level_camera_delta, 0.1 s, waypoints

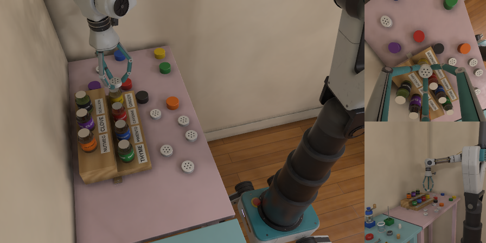R -219 667 694, 2 100 -2, 71 -2 -70, 32, tips 0 -21 198, 19 12 198, -20 13 199. Base. Camera 796, 0 79 62, 100 0 0

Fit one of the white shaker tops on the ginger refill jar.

R492505496500500500486t500521493i472484488m529482488 B500500500
